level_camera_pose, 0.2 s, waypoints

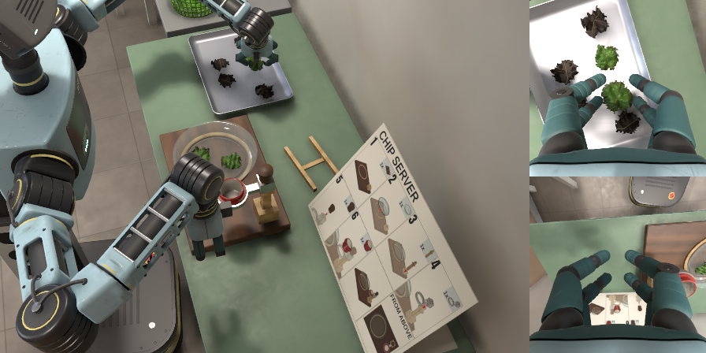R -106 1000 556, 0 100 1, -25 -1 97, 18, tips 19 -17 131, 19 17 131, -19 17 131, -19 -17 131. L -14 1126 1219, 1 88 48, 100 0 -1, 29, tips 19 22 130, 19 -23 130, -19 -30 131, -19 30 131. Base. Camera 1200, 0 81 58, 100 -1 0
R473750389500600501475499597018t500500500i500500500m500500500r500500500 L496781555501588548600500499029t500500500i500500500m500500500r500500500 B500500500

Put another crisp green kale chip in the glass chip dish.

Rr500501500 L489771530501588547600500498029t500501501m500503500r500497500
